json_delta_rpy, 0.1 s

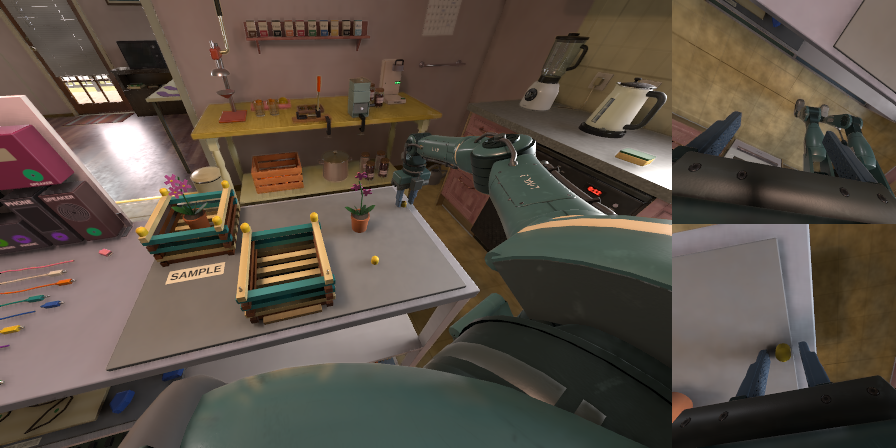R 514 -580 31, 0 0 -100, -24 -97 0, 40. L 297 358 190, -1 0 -100, -1 -100 0, 110. Base. Head -31 43. Camera 100 -43 513, 62 -38 -68, -52 -85 0

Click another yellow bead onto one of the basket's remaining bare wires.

{"right": {"position": {"x": 0.1, "y": -0.2, "z": -0.4}}}
